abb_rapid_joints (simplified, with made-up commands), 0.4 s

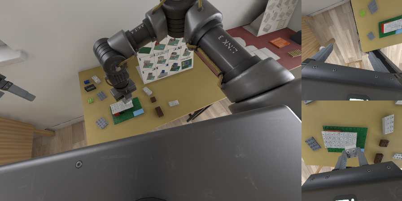R joints 100 -10 -109 101 -68 6 -6, 402 55 120, 0 0 -100, 44 -90 -1, 31. L joints 147 58 -130 128 -83 29 132, 384 404 321, -1 0 -100, -33 -94 0, 110. Torso joints 750. Camera 113 -14 626, 45 -10 -89, -21 -98 0
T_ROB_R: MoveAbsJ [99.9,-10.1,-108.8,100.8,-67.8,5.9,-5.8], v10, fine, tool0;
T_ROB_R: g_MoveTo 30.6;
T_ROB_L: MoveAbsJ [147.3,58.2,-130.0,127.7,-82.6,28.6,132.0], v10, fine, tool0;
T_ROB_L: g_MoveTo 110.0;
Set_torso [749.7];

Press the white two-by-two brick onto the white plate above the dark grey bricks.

T_ROB_R: MoveAbsJ [99.9,-10.5,-108.8,100.3,-67.8,6.1,-5.9], v50, fine, tool0;
T_ROB_R: g_MoveTo 16.1;
T_ROB_L: MoveAbsJ [147.5,58.6,-130.0,128.0,-82.8,28.5,131.9], v80, fine, tool0;
